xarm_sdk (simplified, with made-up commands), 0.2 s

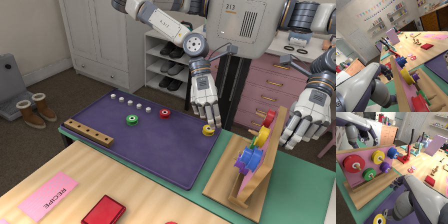R 527 45 115, -12 31 -94, 94 34 -1, 62, tips 15 9 125, 24 85 126, 6 86 126, -10 40 66, -21 39 60. L 587 237 162, 28 -16 -95, -96 4 -29, 46, tips 15 -16 124, 24 -77 125, 7 -77 125, -10 -40 66, -21 -39 59. Base. Camera 1086 122 535, -73 -31 -60, -43 90 6
right.set_servo_cartesian([527.2, 44.8, 114.7, -179.4, -19.7, 109.7])
right.set_gripper_position(548)
right.move_thumb(15.0, 8.5, 124.7)
right.move_index(24.0, 85.2, 125.8)
right.move_middle(6.2, 85.7, 125.5)
right.move_ring(-9.8, 40.5, 66.2)
right.move_little(-21.0, 39.3, 59.7)
left.set_servo_cartesian([587.2, 236.6, 162.1, -163.2, -7.9, -95.0])
left.set_gripper_position(410)
left.move_thumb(14.9, -16.1, 124.2)
left.move_index(23.9, -77.2, 125.5)
left.move_middle(6.8, -77.4, 124.8)
left.move_ring(-9.9, -40.2, 65.9)
left.move_little(-21.3, -39.0, 59.2)
base.move(0.0, 0.0, 0.0)

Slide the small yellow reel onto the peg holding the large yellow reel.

right.set_servo_cartesian([508.5, 37.6, 107.6, -180.0, -11.5, 114.9])
right.move_thumb(15.1, 8.7, 124.7)
right.move_index(24.0, 85.7, 125.8)
right.move_middle(6.1, 86.2, 125.4)
right.move_ring(-9.9, 40.5, 66.0)
right.move_little(-20.7, 39.3, 59.7)
left.set_servo_cartesian([587.1, 236.4, 162.4, -163.2, -7.9, -95.0])
left.set_gripper_position(408)
left.move_thumb(15.1, -15.4, 124.6)
left.move_index(23.2, -77.2, 125.5)
left.move_middle(6.9, -77.3, 124.8)
left.move_ring(-9.9, -39.8, 66.2)
left.move_little(-21.1, -39.1, 58.5)
base.move(0.0, 0.2, 0.0)
